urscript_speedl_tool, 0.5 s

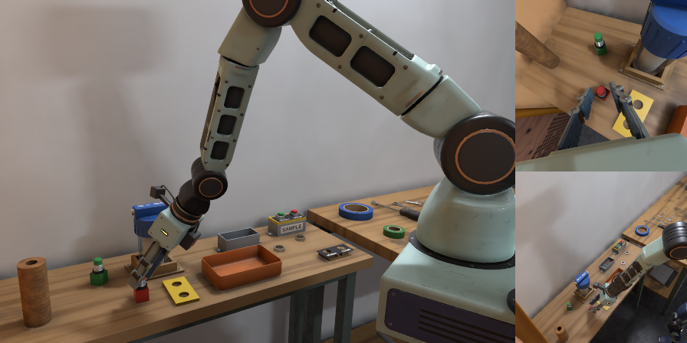R -236 441 819, -53 83 18, 33 1 95, 40. Camera 505, 1 24 97, 100 -3 0

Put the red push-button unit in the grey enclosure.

speedl(in_tool([0.000, 0.000, 0.000, 0.00, 0.00, 0.00]), a=5)
rq_move(236)
